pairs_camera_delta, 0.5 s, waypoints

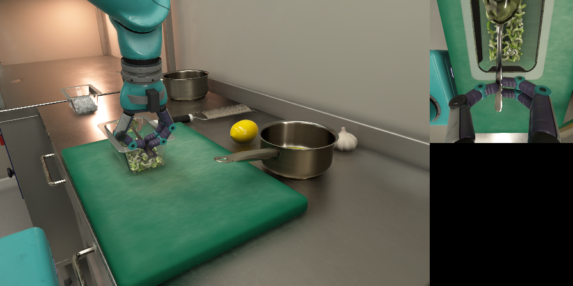R -118 6 542, -6 85 53, 83 -25 50, 2, tips 0 -11 109, 10 6 109, -10 6 108. Camera 1208, -3 -91 -40

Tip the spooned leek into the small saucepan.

position x=+6 y=-12 z=-8 rotation rx=+9.0 ry=-2.6 rz=+5.3 grip=-2 thumb thumb_x=+0 thumb_y=+4 thumb_z=-3 index index_x=+0 index_y=-2 index_z=-2 middle middle_x=+0 middle_y=-3 middle_z=-1
